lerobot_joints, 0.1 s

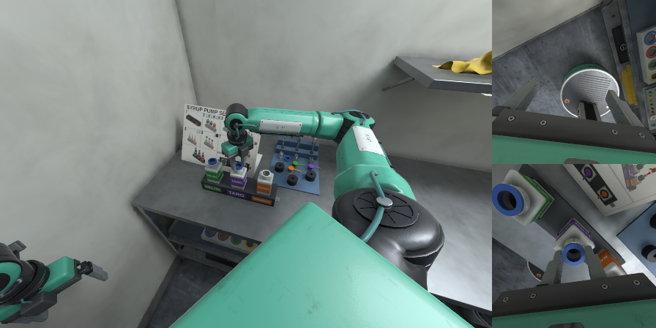R joints 71 65 -71 118 -96 95 54, 498 -328 168, 0 0 -100, -5 -100 0, 36. L joints 53 53 -60 129 73 -103 68, 437 232 119, 0 0 -100, 0 -100 0, 110. Torso joints 678. Base. Head -40 44. Camera 118 -53 632, 55 -46 -70, -64 -77 0
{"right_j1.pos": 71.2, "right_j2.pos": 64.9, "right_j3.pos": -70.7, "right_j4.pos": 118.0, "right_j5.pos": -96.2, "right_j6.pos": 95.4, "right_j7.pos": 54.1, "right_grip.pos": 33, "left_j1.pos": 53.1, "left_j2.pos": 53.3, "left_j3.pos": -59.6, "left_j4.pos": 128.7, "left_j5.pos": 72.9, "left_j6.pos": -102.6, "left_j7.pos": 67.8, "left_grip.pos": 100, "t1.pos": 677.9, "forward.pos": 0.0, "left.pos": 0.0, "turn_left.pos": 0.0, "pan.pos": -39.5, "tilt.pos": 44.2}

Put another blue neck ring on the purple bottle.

{"right_j1.pos": 71.2, "right_j2.pos": 64.9, "right_j3.pos": -70.6, "right_j4.pos": 118.0, "right_j5.pos": -96.1, "right_j6.pos": 95.4, "right_j7.pos": 54.1, "right_grip.pos": 47, "left_j1.pos": 53.1, "left_j2.pos": 53.3, "left_j3.pos": -59.6, "left_j4.pos": 128.7, "left_j5.pos": 72.8, "left_j6.pos": -102.6, "left_j7.pos": 67.8, "left_grip.pos": 100, "t1.pos": 677.9, "forward.pos": 0.0, "left.pos": 0.1, "turn_left.pos": 0.0, "pan.pos": -39.5, "tilt.pos": 44.2}
